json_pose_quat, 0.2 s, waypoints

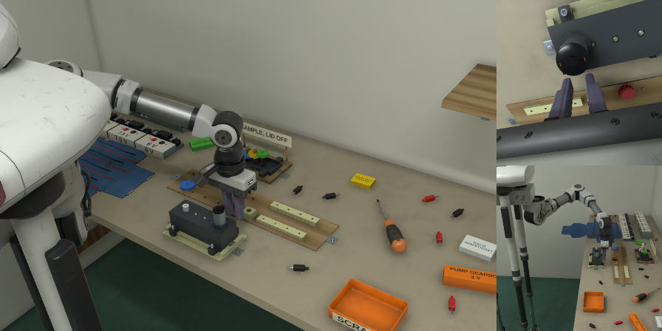R 656 -89 71, -1 -1 -100, 14 99 -1, 20. Camera -229 -677 892, 72 44 -55, 49 -87 -6
{"arm": {"position": [0.656, -0.089, 0.071], "rotation": [0.004, -0.069, -0.998, 0.003], "gripper": 0.020}}

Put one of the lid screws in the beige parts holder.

{"arm": {"position": [0.655, -0.088, 0.055], "rotation": [0.004, -0.068, -0.998, 0.003]}}
